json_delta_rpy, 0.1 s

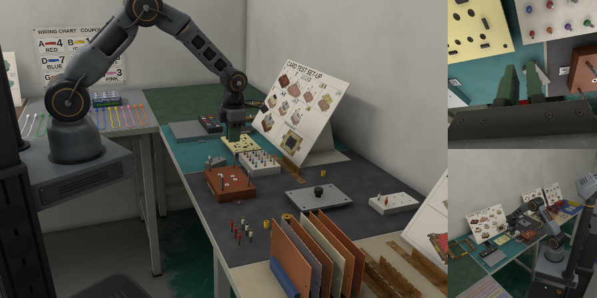R 499 -190 85, -1 0 -100, -45 -90 0, 14. Base. Camera -334 -1030 557, 63 67 -40, 73 -69 -1

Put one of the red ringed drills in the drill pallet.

{"arm": {"position": {"x": 3.3, "y": -5.5, "z": -1.7}}}
